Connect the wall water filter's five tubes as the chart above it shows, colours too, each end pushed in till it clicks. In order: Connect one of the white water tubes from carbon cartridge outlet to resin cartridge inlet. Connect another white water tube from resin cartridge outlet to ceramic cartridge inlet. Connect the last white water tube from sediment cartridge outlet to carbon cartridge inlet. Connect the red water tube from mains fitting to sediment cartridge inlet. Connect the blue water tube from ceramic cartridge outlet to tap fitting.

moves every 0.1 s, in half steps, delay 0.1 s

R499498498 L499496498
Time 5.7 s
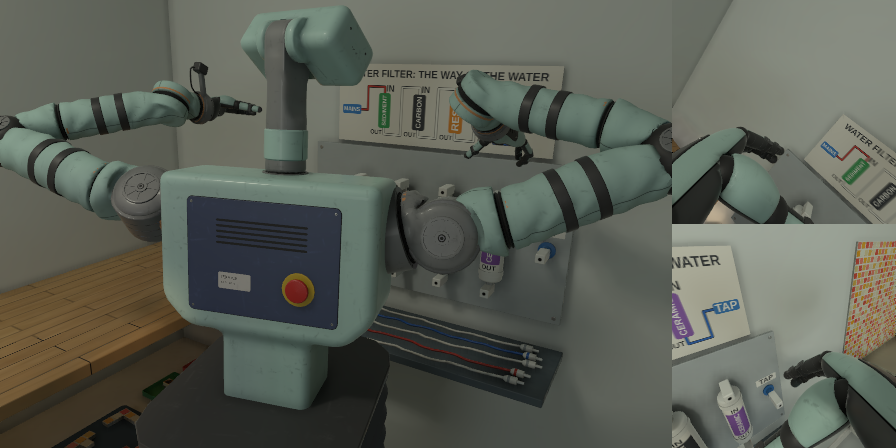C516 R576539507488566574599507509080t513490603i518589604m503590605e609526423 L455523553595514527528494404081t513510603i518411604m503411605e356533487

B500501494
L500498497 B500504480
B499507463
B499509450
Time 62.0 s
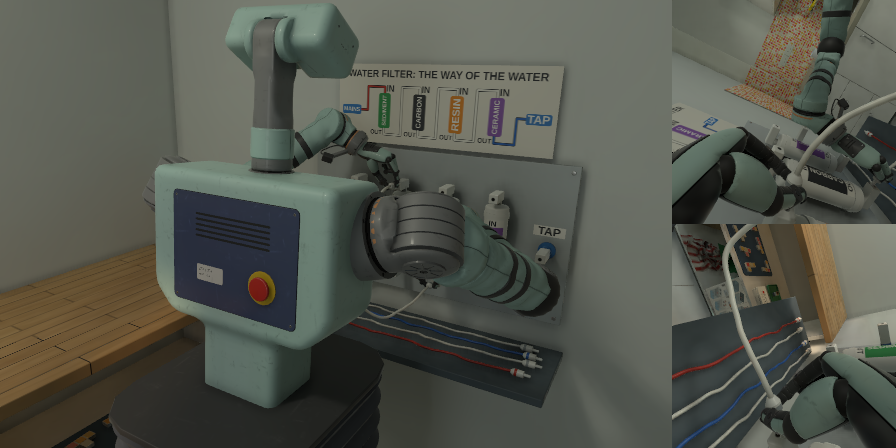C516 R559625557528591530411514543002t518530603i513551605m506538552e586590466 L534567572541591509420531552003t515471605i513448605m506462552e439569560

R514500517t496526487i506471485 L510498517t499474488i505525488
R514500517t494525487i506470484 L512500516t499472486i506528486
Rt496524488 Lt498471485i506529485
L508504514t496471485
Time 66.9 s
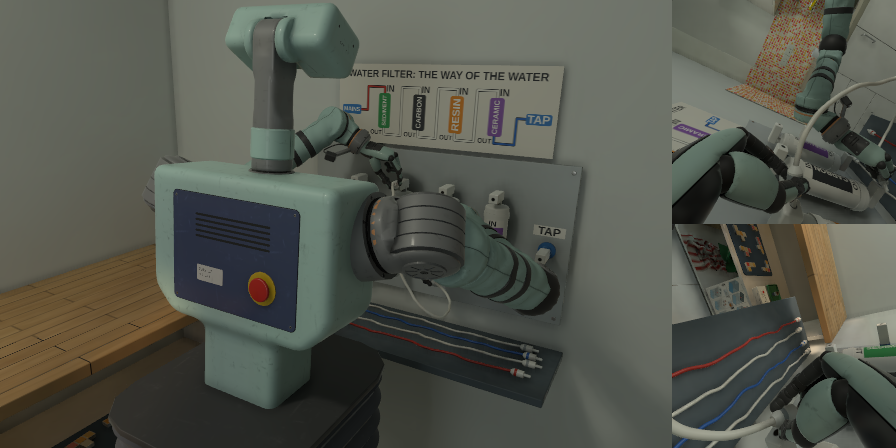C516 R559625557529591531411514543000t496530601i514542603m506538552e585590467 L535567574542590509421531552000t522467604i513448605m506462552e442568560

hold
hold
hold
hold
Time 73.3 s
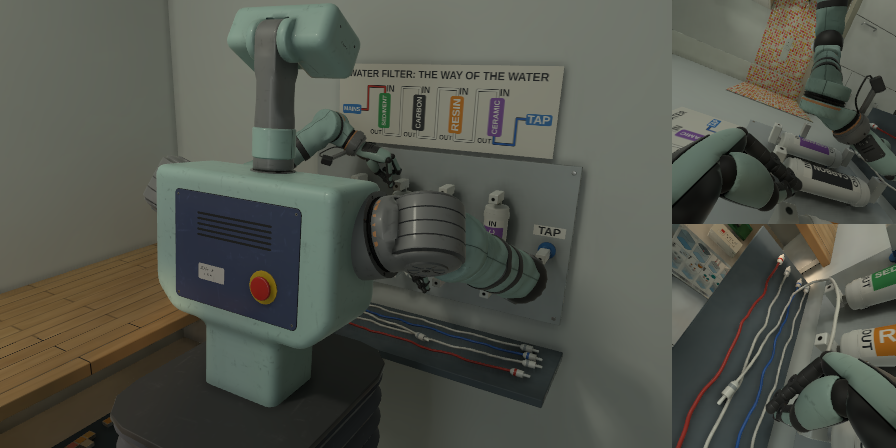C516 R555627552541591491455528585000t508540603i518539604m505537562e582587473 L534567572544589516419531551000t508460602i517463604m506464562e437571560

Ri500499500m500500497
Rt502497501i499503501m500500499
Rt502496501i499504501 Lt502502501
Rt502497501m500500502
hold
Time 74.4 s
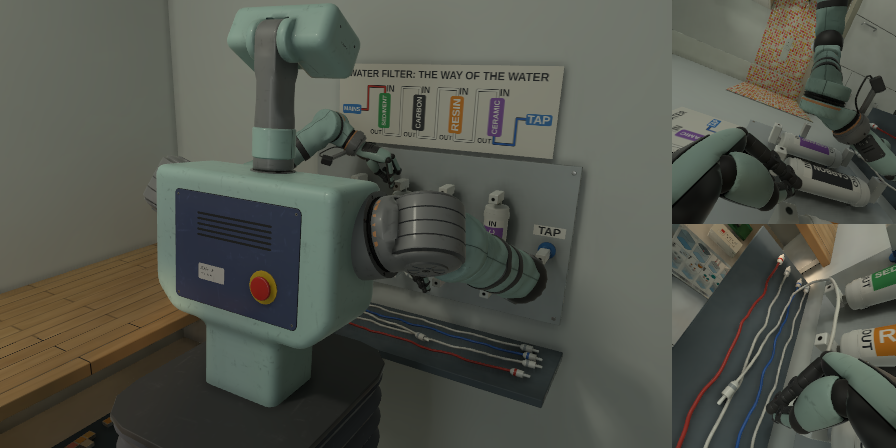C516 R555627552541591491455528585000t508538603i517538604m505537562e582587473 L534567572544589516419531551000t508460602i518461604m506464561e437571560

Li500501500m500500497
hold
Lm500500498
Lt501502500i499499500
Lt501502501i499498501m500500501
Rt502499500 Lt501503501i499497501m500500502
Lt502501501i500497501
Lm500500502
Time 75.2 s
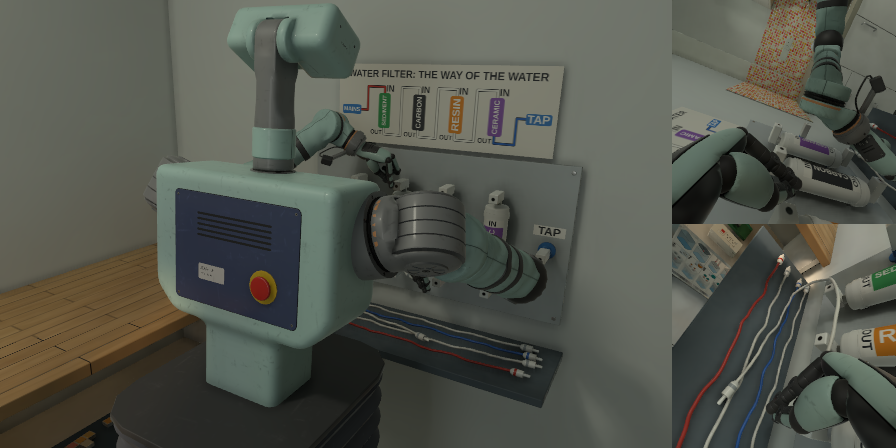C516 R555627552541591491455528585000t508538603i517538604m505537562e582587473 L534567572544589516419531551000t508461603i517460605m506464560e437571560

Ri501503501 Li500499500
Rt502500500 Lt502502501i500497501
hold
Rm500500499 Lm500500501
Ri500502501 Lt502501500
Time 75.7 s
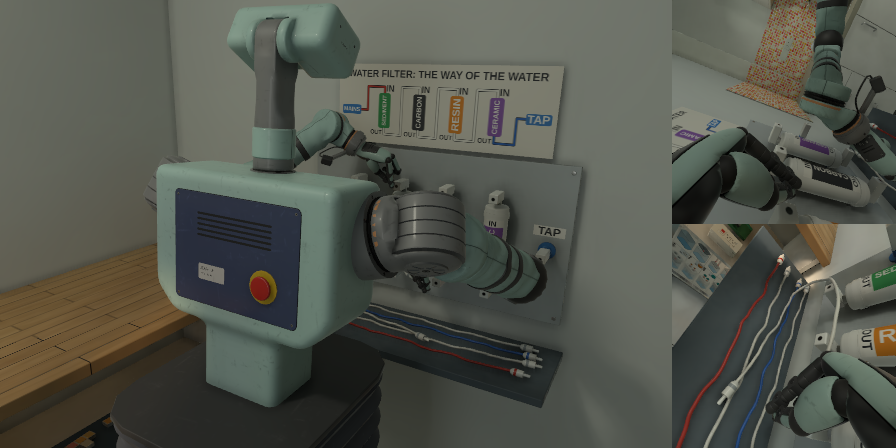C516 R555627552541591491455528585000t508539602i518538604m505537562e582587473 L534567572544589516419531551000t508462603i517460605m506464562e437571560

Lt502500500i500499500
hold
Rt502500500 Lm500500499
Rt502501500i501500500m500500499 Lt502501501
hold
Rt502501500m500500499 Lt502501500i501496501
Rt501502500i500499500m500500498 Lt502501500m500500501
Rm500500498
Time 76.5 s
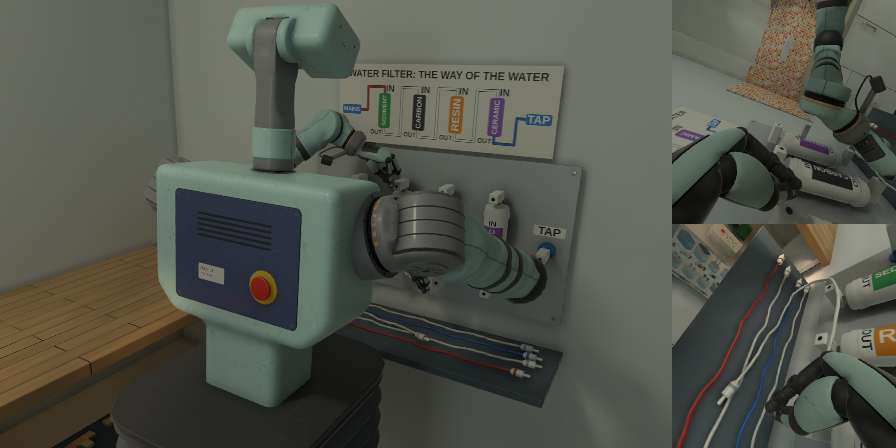C516 R555627552541591491455528585000t508540602i518539604m505537560e582587473 L534567572544589516419531551000t508462603i517462604m506464561e437571560

Rt501500501i499500500m500500498 Lt502500500i500497501
Rt502497501i499503501m500499500
Rt502497501i499504501m500500502 Lt502499500m500500499
hold
Rt502500500i500501500m500500502
Rt502499501i500502501
Rm500500501
Rm500500501
Lt502501501
Rt502500500
hold
Li501497501
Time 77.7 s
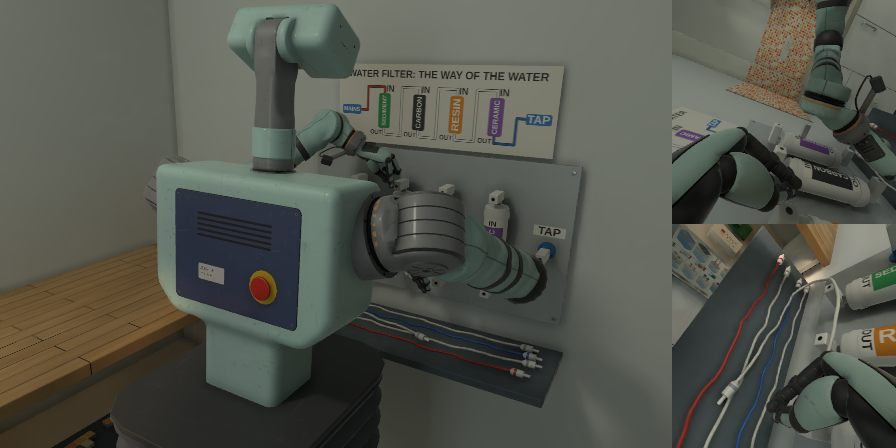C516 R555627552541591491455528585000t508539603i518539605m505536562e582587473 L534567572544589516419531551000t508462603i518460605m506464562e437571560

Rt502500500i501500500 Lt502501500m500500501
Li500497501
Rm500500499
Rt502499501i500502501 Lt501500500i500499500
Rt501498501m500500501 Lt502498500i501501500m500500499
Rt502499501m500500501 Lt502499500i501500500m500500498
Rt502501500i500499500 Lt501500501i500498501
Rt502503499i500497499m500500498 Lt502500500i500499500m500500499
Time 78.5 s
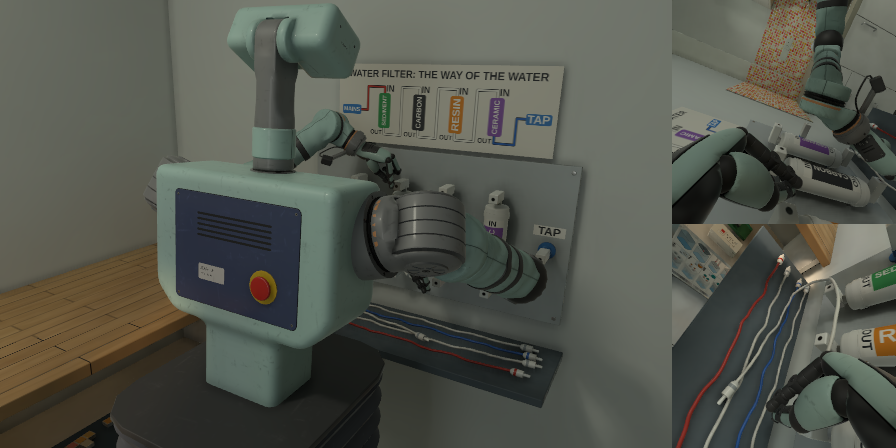C516 R555627552541591491455528585000t508539603i518541605m505536562e582587473 L534567572544589516419531551000t508461603i518460605m506464560e437571560

Rt502502499i500498499 Lt502498500i500501500m500500499
Rt501498501i499502501 Lt502501500i500499500
Rm500500501 Lt502502501i500497501m500500501
Rt502498501 Lt502499500i500501500
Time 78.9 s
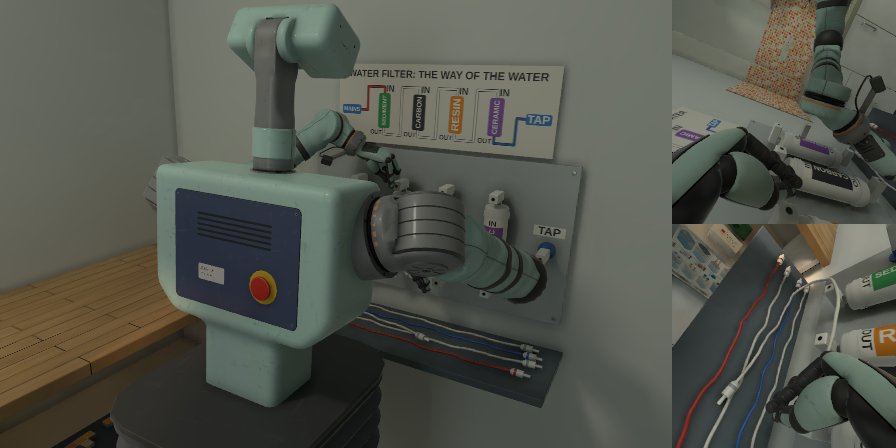C516 R555627552541591491455528585000t508538604i517539605m505536560e582587473 L534567572544589516419531551000t508461603i518460605m506464560e437571560

Lm500500499
Rm500500501 Lt502498499
Lt501501500i499499500
Lt501502501i499497501m500500501
Li499498501
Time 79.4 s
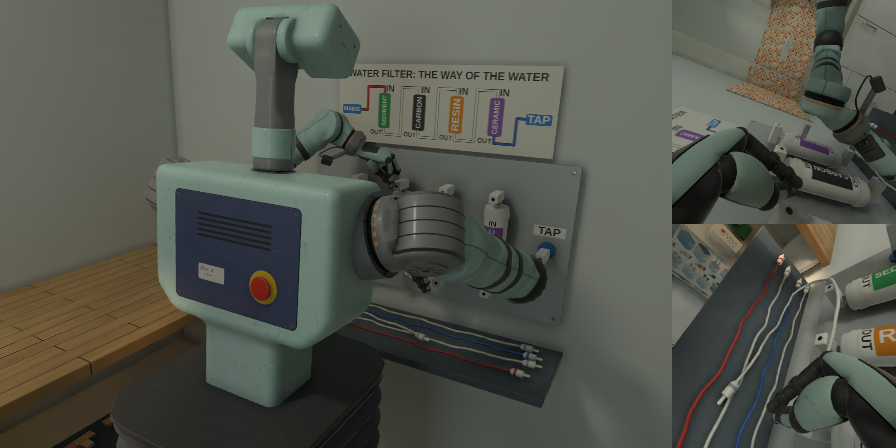C516 R555627552541591491455528585000t508538604i517540605m505536562e582587473 L534567572544589516419531551000t508461602i518461604m506464559e437571560

Lm500500502
Lt502499500i501500500
Lt502497499i501502499m500499500
Lm500500498
hold
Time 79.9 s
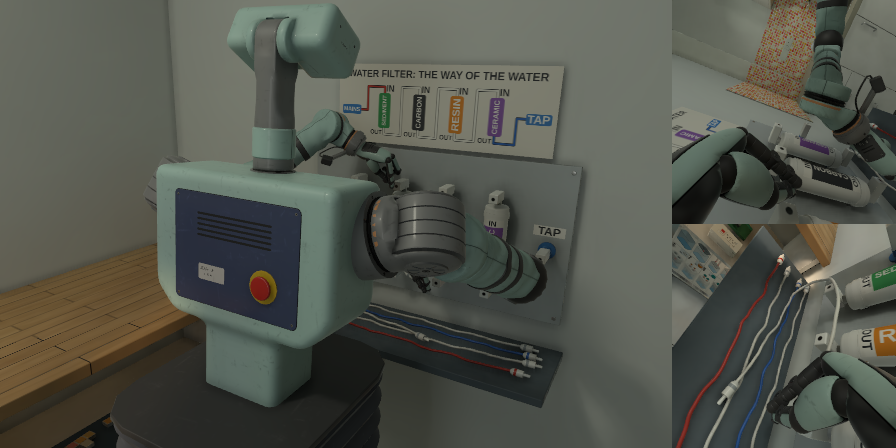C516 R555627552541591491455528585000t508538604i517540605m505536562e582587473 L534567572544589516419531551000t508460602i518461604m506464559e437571560

Lm500500498
Rt502499500 Lt502499500i499501500m500500498
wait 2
Rt502500500i501501500
Rt502501500 Lt502501500i500499500m500500501
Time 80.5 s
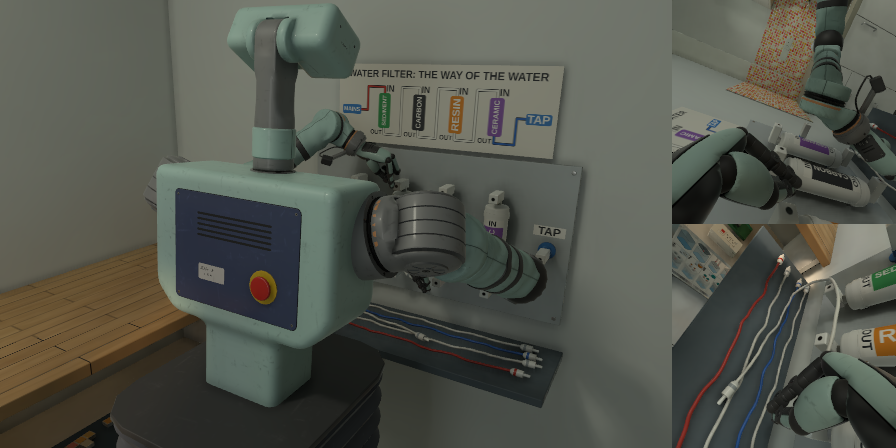C516 R555627552541591491455528585000t508537603i517540605m505536562e582587473 L534567572544589516419531551000t508460603i518460605m506464557e437571560

Rt502500500 Lm500500502
Ri500503501 Lt502502501i500498501m500500503
Lm500500503
Rt502501500i500503501
Lt502500500
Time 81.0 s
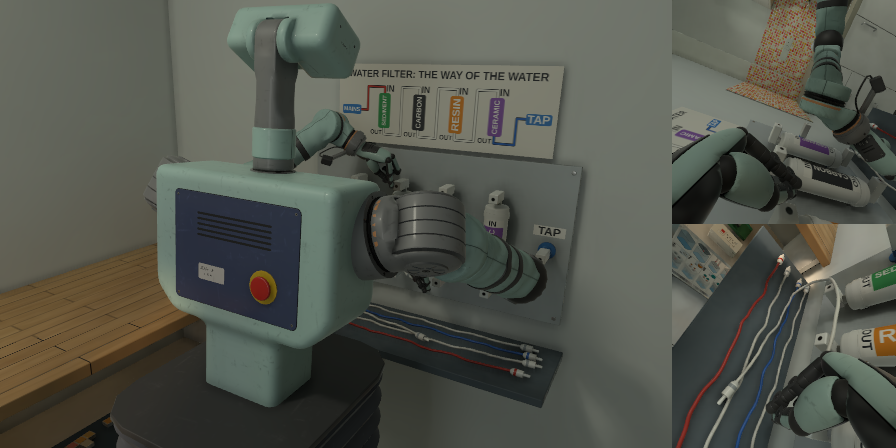C516 R555627552541591491455528585000t508537603i517539604m505536562e582587473 L534567572544589516419531551000t508462603i517460605m506464561e437571560

Li500499500
Lt502500500
hold
Lt502500500
hold
Li500497501m500500501
hold
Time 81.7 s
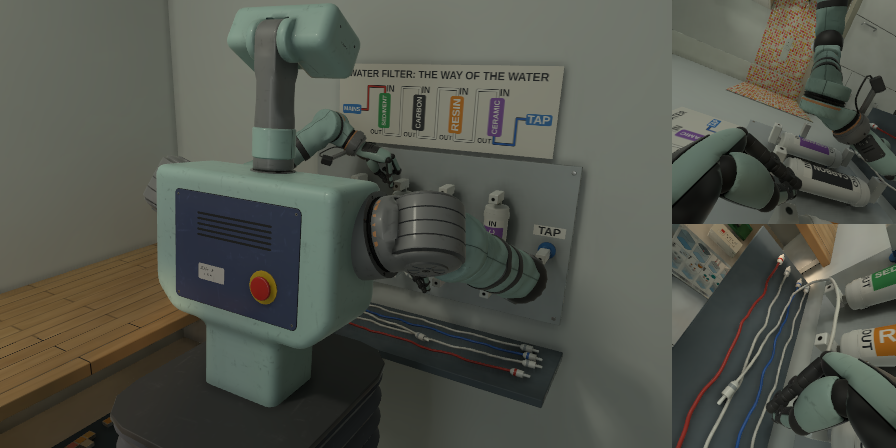C516 R555627552541591491455528585000t508538603i517540605m505536562e582587473 L534567572544589516419531551000t508462603i517461605m506464562e437571560

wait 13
Lt501500500
hold
hold
Lm500500499
Lt502500500
hold
R501496495t502500500 L497496495i501498500
R509498483502504499500t502494501i500506502 L487498485505504501500t502506501i500493502
R520498470502508499500t501482502i499517503 L474498476509508504500t501518502i499482503m500500501
R523498468502514496500t501475501i499525502 L474502471515514505500t502525501i499474502
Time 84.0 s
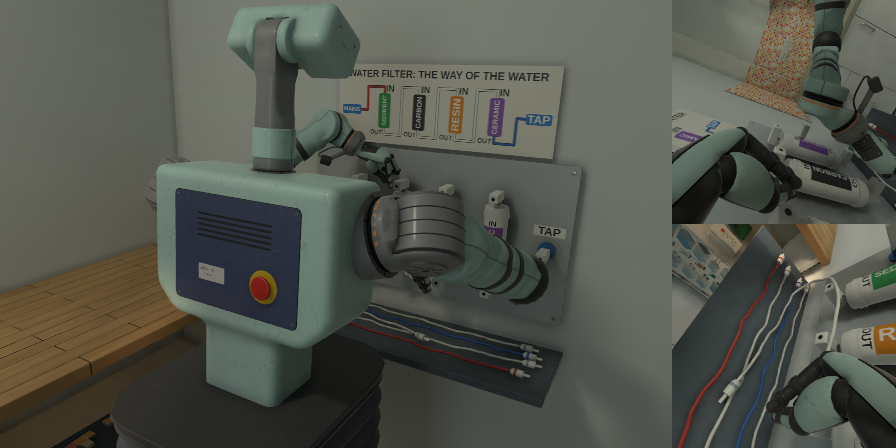C516 R556627551541591491456528585000t508537603i517540605m505536562e583587471 L532567570544588517420529552000t508463603i517460605m506464561e436571560

R522498471502518496500t501479500i498520500 L481506474523522508500t501521500i498477500
R522500474504522495500t502487499i499514498 L486512480527524510500t502512499i499485498
R518500476504522495500i498507498 L493516483527524510500t501505500i498493499
R517500478503522494500 L498520485527526510500t501502500i498498499
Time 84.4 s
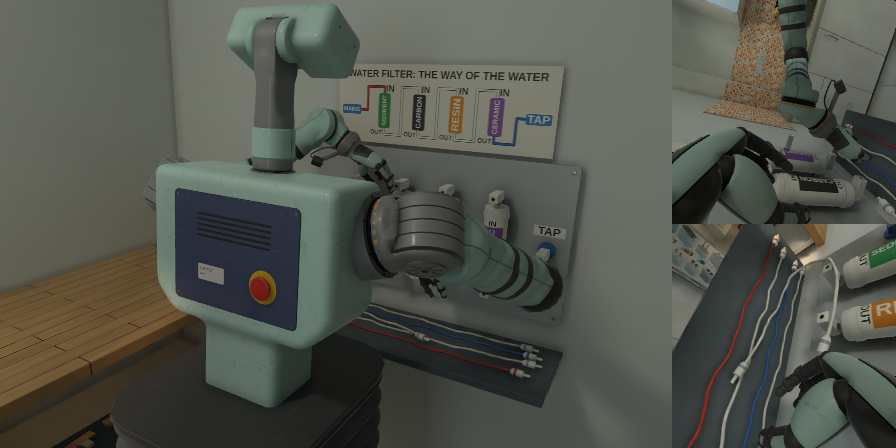C516 R561627544542590488470526592025t510513604i516565606m505536562e587588465 L528569565542587526428514569025t510487604i516434606m506464562e433570561

R517502478503522494500 L501524486527526510500t501501501
R518502480504522495500t501500501i499500500 L505528488527524510500
R517502481504520495500i499500500 L508530491527524510500
R518500483504520495500 L509530492527524510500t501500500i499500500
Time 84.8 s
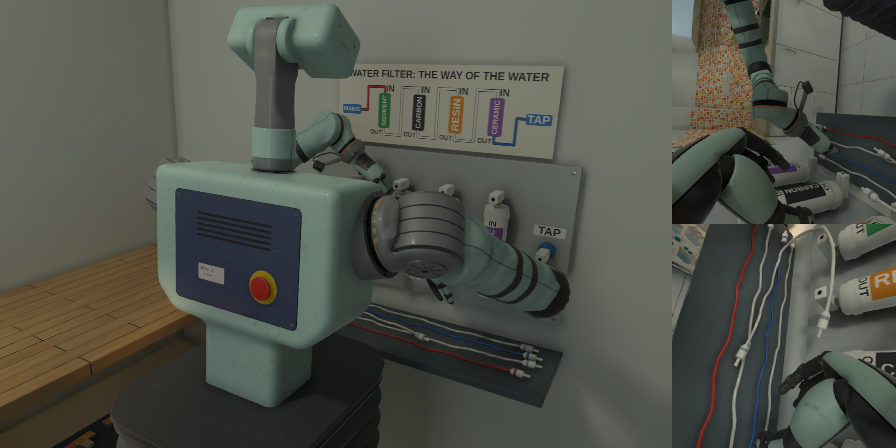C516 R566628540543589483487524596027t511512604i514567606m505536562e589590462 L528576563541584536443493582027t511489604i514433606m506464562e436570560

R516502484504522495500t501500500 L509532492527524510500
R517504486503522494500t501500500i499500500 L508534491526524508500
R515504487503522494500 L508532491526524508500t501500500
R514502488504522495500 L509532492527524510500
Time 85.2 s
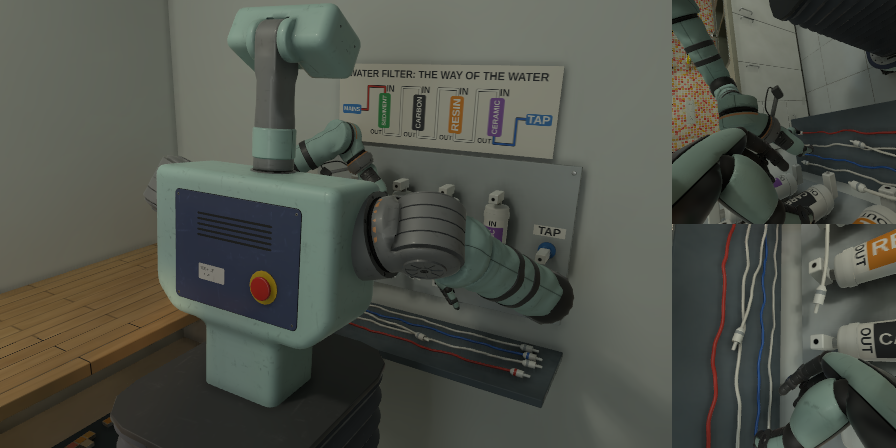C516 R570629536544587479504522598027t512512604i513567606m505536562e589591460 L531584562544578544460473588027t512488604i513433606m506464562e440572560

R515502489504522495500 L509532492527524510500
R516504491503520494500 L509534492527522510500
R514506492503520494500 L509534492527522510500
R514506492504522495500 L507532492526524508500
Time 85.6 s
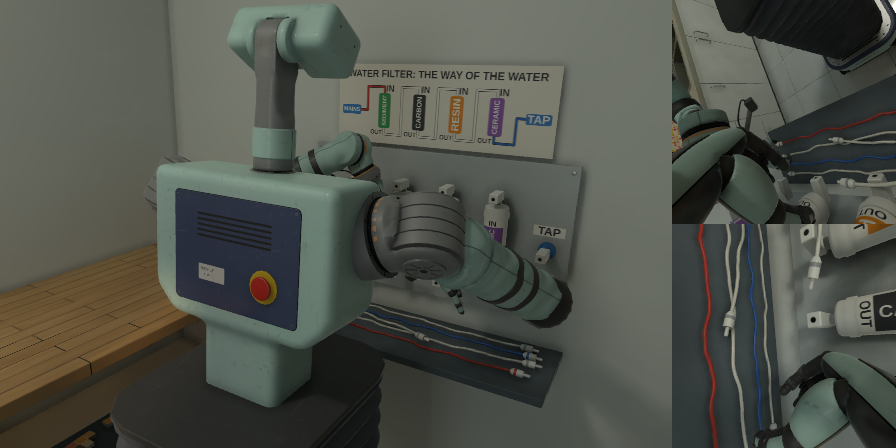C516 R573630534543587475519519596027t512512604i513567606m505536562e588592460 L533590562546573551476455586027t513489604i513433606m506464562e443573559

R514504492504522495500 L507532492526524508500
R512504493504520495500 L509532492527524510500
R512506493503520494500 L508532493527524510500e519522489
R512506493503522494500 L508534493528524509500e516524488
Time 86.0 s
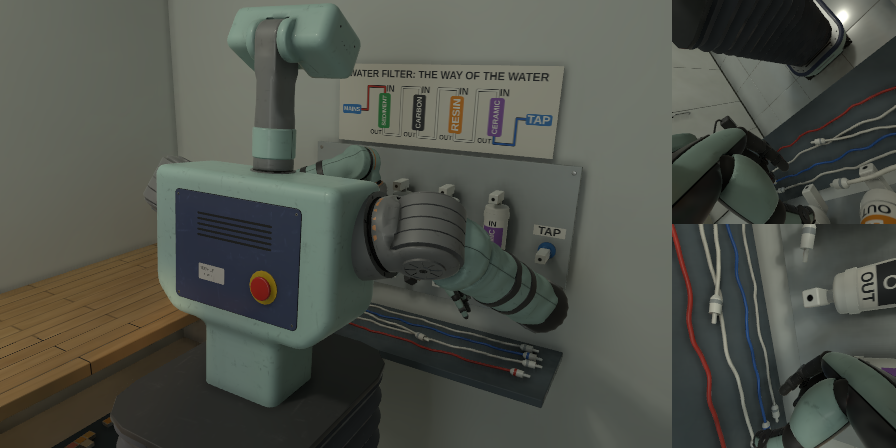C516 R576632533541586470537515592027t512512604i513567606m505536562e586595460 L536599560552565556498435576027t513489604i513433606m506464562e447577556

R512506493504522495500 L509534495527524507500
R510506494506522494500 L508534493526524508500
R510506494505522493500 L508532493527524510500
R510506494503520494500 L508532493527524510500
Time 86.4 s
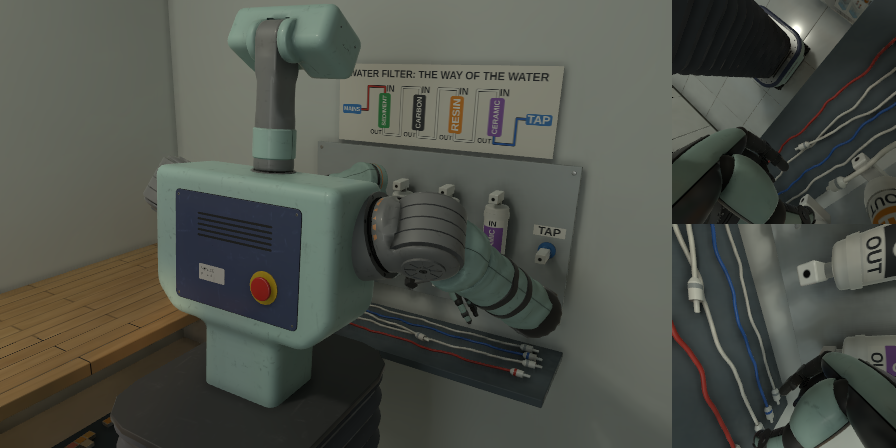C516 R579634532539585466552510585027t512512604i513567606m505536562e583598460 L538607559559557558516422560027t513489604i513433606m506464562e450581554

R510506494504520495500 L508532493526524508500
R510506494504522495500 L507532496526524508500
R510506494504522495500 L508530498528524509500
R510504494503520494500 L508528502527524510500
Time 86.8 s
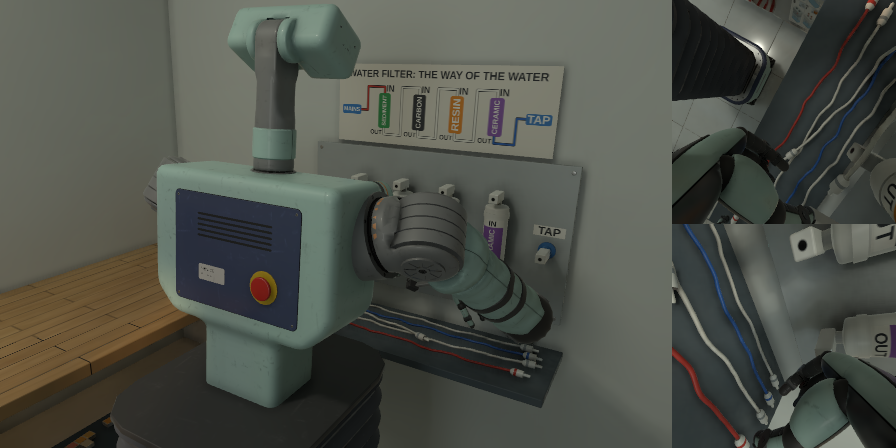C516 R582636531537585462564506576027t512512604i513567606m505536562e581600461 L540614559565550557530414542027t513489604i513433606m506464562e451584553

R509506492503520494500 L508524507526522508500
R509508492504518495500e491504505 L510524513522520506500
R509508492504514495500 L511522519517516506500
R509508492 L510518522509508504500
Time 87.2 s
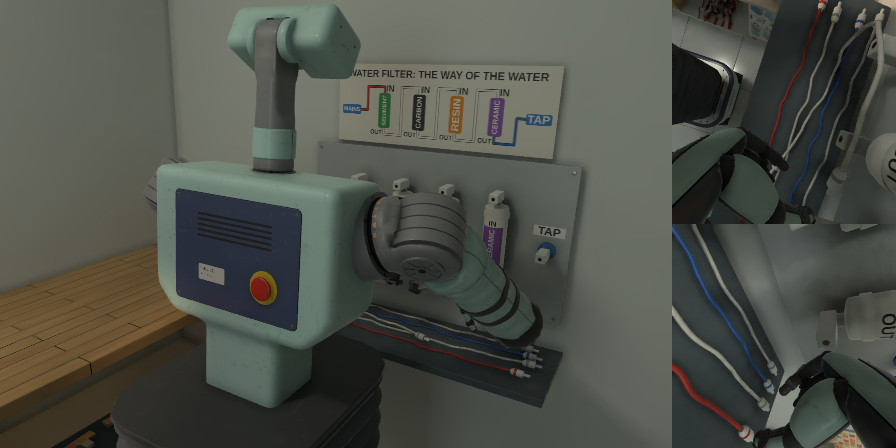C516 R584638529534585459575501566027t512512604i513567606m505536562e578603462 L543620561572544554540410519027t513489604i513433606m506464562e452586551

R508508493500502500500 L509512523
R504502495 L505506516
hold
R499496498
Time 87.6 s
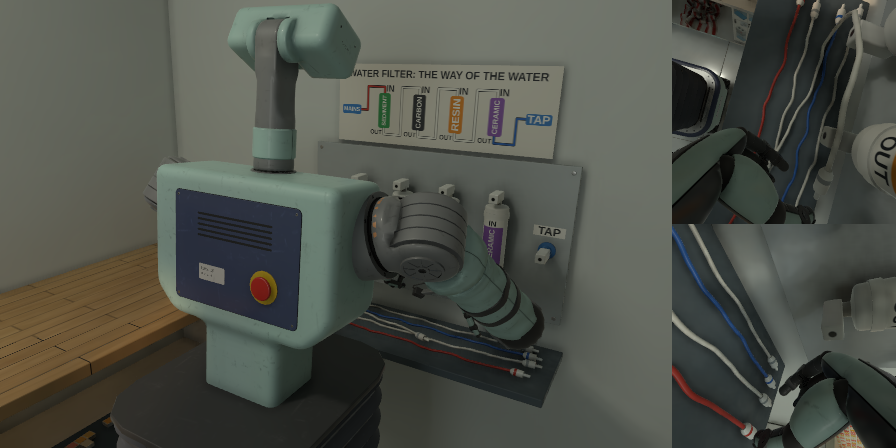C516 R586641528533585458577500563027t512512604i513567606m505536562e578603461 L545624565573543554543411513027t513489604i513433606m506464562e454587551

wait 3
R498496497
R498494497
hold
hold
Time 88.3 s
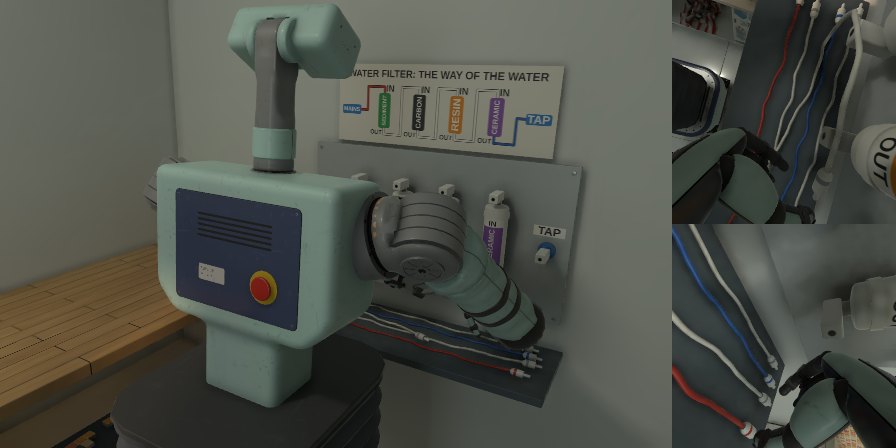C516 R586640528533585459577500563027t512512604i513567606m505536562e579603461 L545624565573543554543411514027t513489604i513433606m506464562e454587551

hold
L501500509t500495500i500505500
L503502517502502499500
L505502520t500495500i500505500
L505502520t500496500i500504500
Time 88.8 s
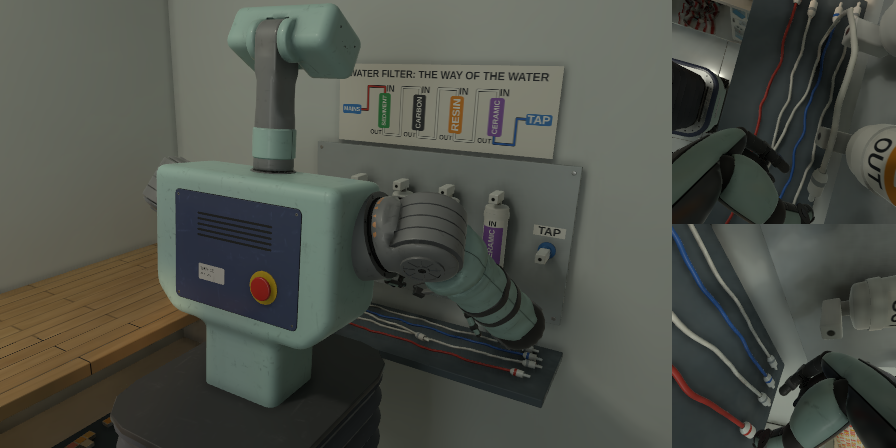C516 R586640528533585458577500563027t512512604i513567606m505536562e579603461 L546624567573542553542410513023t513486604i513437606m506464562e454587551

L504504519t500496499i500505499
L506504518t501487497i501514496m500500498
L505502513t500499500i500502500m499500500
L502500508t501492499i501508499m500500499
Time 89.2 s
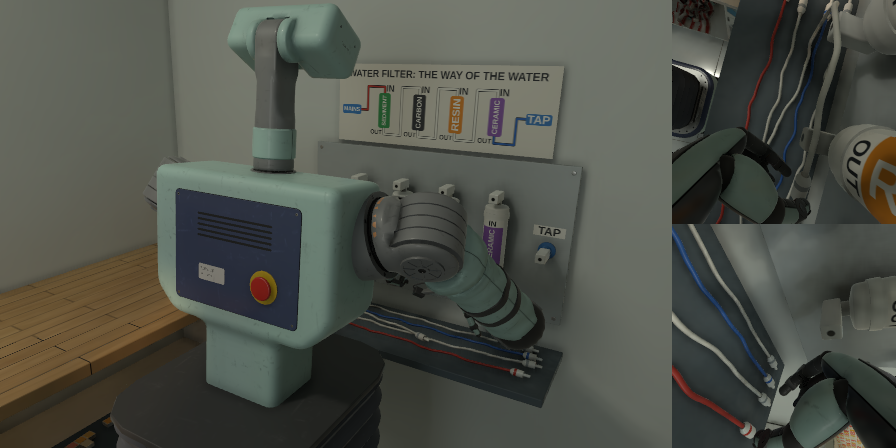C516 R586640528533585458577500563027t512512604i513567606m505536562e579603461 L548626573573542553542410513009t513477603i513447604m506464561e455586550

L500498504t499505502i499493502m500500501
L498496501
Li499493501m500500501
hold
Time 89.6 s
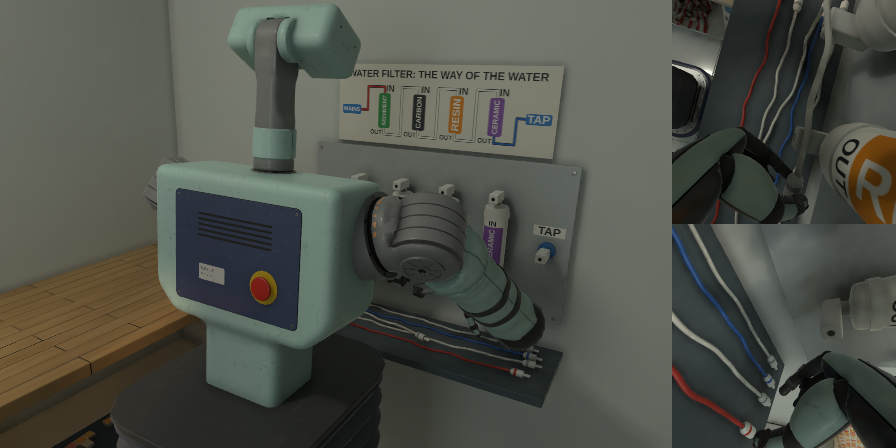C516 R586640528533585458577500563027t512512604i513567606m505536562e579603461 L548626574573542553542410513014t513479605i513442605m505464562e455586550

Lt500501500
Lt500494500i500503500
Lt500493500i500506500
hold
Lt500494500i500506500
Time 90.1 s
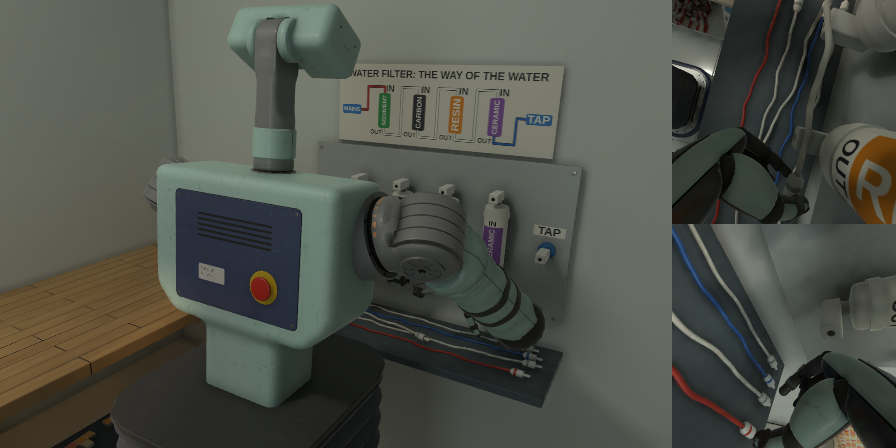C516 R586640528533585458577500563027t512512604i513567606m505536562e579603461 L548626574573542553542410513011t512477605i513443606m505464562e455586550

Lt500494500i500506500
Lt500494500i501506500
Lt501493498i501507498
Lt502482492i503518492m500500498
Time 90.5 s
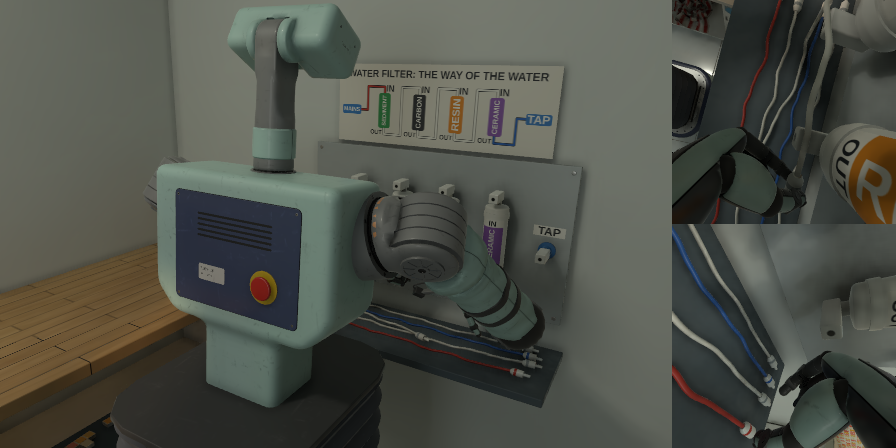C516 R586640528533585458577500563027t512512604i513567606m505536562e579603461 L548626574573542553542410513004t512473606i513447606m505464562e455586550

Lt504472486i506527486m500500497
Lt504470485i506528485
Lt504470485i506529485m500500497
Lm500500497
